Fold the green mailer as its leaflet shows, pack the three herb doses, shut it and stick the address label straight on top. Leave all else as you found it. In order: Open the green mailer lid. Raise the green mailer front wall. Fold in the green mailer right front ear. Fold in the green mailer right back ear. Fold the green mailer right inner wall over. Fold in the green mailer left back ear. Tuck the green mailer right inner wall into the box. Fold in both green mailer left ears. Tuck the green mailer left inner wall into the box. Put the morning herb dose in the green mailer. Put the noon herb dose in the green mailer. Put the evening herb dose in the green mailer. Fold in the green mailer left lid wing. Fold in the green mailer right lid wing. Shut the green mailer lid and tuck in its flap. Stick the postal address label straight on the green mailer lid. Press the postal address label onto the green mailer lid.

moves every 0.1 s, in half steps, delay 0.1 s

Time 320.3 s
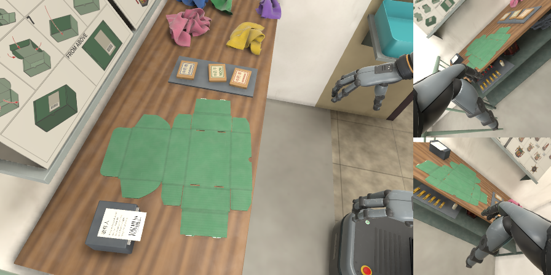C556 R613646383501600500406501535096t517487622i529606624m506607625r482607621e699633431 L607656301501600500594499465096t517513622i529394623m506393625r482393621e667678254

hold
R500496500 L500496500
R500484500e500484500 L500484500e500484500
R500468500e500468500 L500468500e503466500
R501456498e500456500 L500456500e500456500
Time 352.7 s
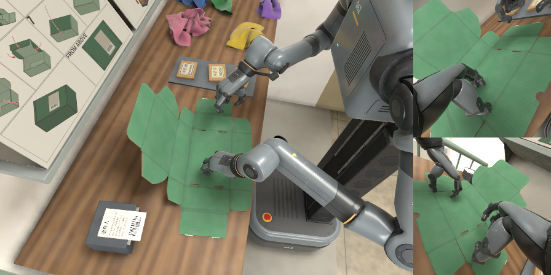C556 R523678400492598483410486458033t517512610i527580612m506544575r487541567e620651469 L515691347507600505584497446040t518476623i526424624m506416624r484413621e606640281

R547524418503532520500 L475486504500534500500
R545526424505530521500e584486398 L476486502500534500500
R542530429505528521500e557484428 L475486504502534501500
R538534434505528521500e520494463 L475486504502532501500
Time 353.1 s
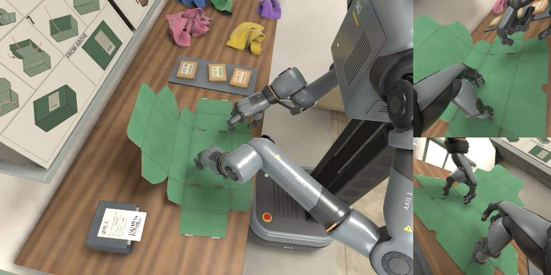C556 R533683381472596490406471483033t517512610i527580612m506544575r487541567e642651441 L509687348507600503565498424061t517492624i527414625m506414624r484413621e589634274

R534538440505528521500e491504481 L475486504500532500500
R522542456504520518500e481508489 L475486504499534502500
R505550479 L474484506499534502500
R498544493 L475484504500534500500
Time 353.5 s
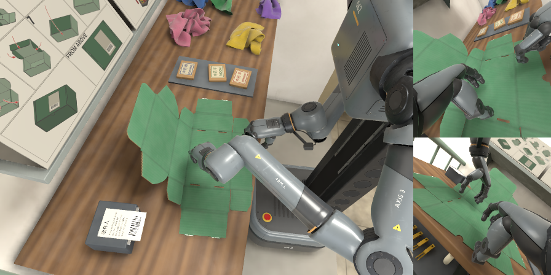C556 R538690370459591499409459498033t517512610i527580612m506544575r487541567e640652438 L504684349506600501546498411062t517492624i527414624m506414624r484413621e581630273

R497522500 L475486504500532500500
L475486504500532500500
L476484505500534500500
L480486503502526501500
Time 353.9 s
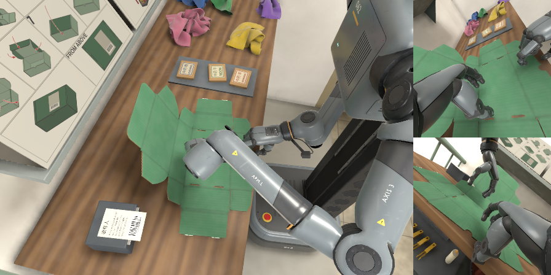C556 R538695369458591499409458498033t517512610i527580612m506544575r487541567e638653438 L497680350506600499518498402062t517492624i527414624m506414624r484413621e567627276

hold
L499500502500502500500
hold
L500500500
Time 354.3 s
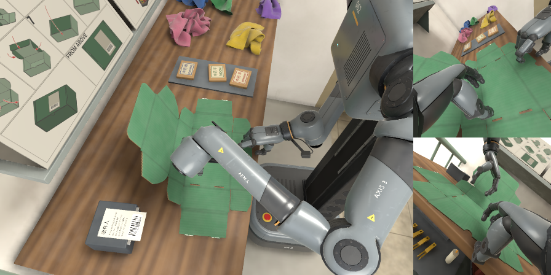C556 R538695369458591499409458498033t517512610i527580612m506544575r487541567e638653438 L495679351505600500510499400062t517492624i527414624m506414624r484413621e565627277

hold
hold
R502496501
hold
hold
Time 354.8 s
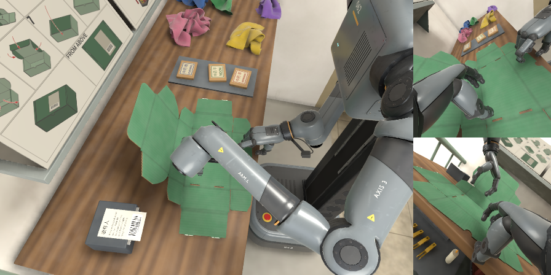C556 R538695369458591499409458498033t517512610i527580612m506544575r487541567e638653439 L495679350505600500510499400062t517492624i527414624m506414624r484413621e565627277

hold
L466484505499500504500
L435468512500502507500
L428468514501502506500
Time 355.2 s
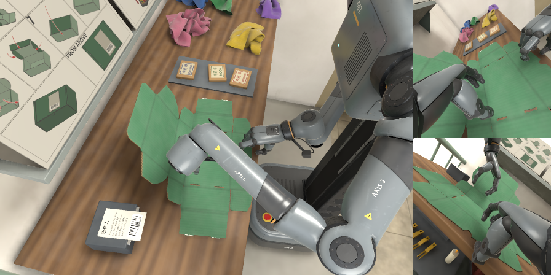C556 R539695369458591499409458498033t517512610i527580612m506544575r487541567e638653439 L488675352503600499509499400062t517492624i527414624m506414624r484413621e560626280

L433478513501502506500
L448496507
L463514503
L470524503
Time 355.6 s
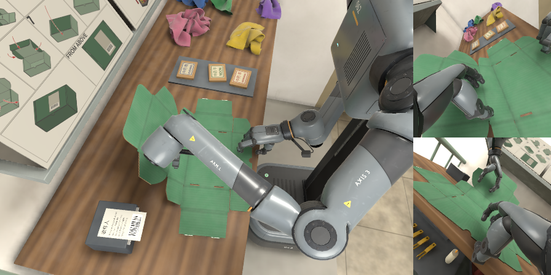C556 R538695369458591499409458498033t517512610i527580612m506544575r487541567e639653439 L476674354501600500508500400062t517492624i527414624m506414624r484413621e552626286

L472522502
L482512501
L494504501
R502500501
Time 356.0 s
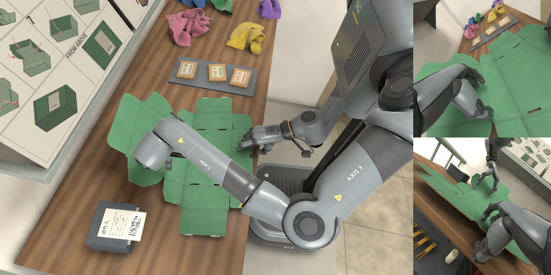C556 R538695370458591499409458498033t517512610i527580612m506544575r487541567e639653439 L472678354501600500508500400062t517492624i527414624m506414624r484413621e549626289

hold
hold
R484500501500502500500
R468500499500504500500
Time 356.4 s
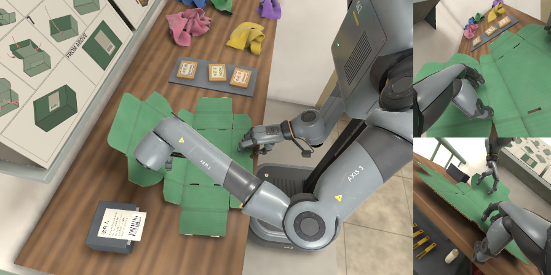C556 R537695370458591499409458499033t517512610i527580612m506544575r487541567e638653438 L472678354500600500508500400062t517492624i527414624m506414624r484413621e549626289

R463498500499504502500
R464498501 L504500501
R480500500500502500500 L530500500
L558504495500502500500
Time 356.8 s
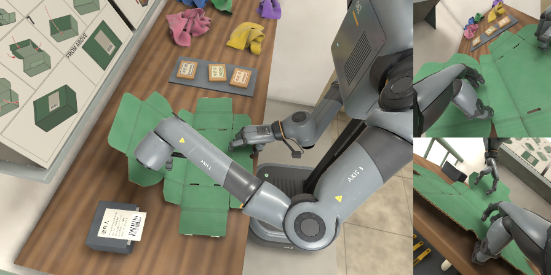C556 R530695370458591500409458501033t517512610i527580612m506544575r487541567e634654435 L475678354500600500508500400062t517492624i527414624m506414624r484413621e551627287

L580522492
L590540492
L587552492
L575556493
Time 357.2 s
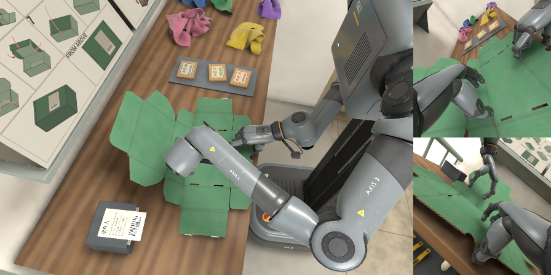C556 R531695370458591500409458501033t517512610i527580612m506544575r487541567e634654435 L494685352500600500508500400062t517492624i527414624m506414624r484413621e565629279

L544558497
R497496500 L516556499
R489480502500494493500e492504504 L503546500
R480462503501490486500e480506507 L500538500
